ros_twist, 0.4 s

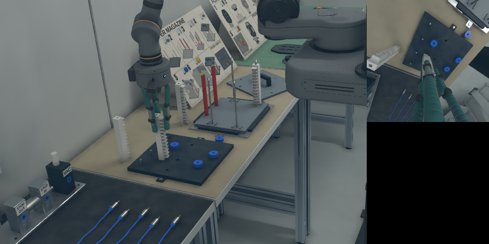R 543 161 117, 0 0 -100, -33 -94 0, 27. Base. Camera -254 1369 841, 46 -77 -45, -88 -46 -10

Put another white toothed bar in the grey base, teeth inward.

twist: {linear: {x: 0.000, y: 0.000, z: 0.015}, angular: {x: 0.00, y: 0.00, z: 0.00}}
gripper: {position: 0.000}
cmd_vel: {linear: {x: 0.000, y: 0.000}, angular: {z: 0.000}}
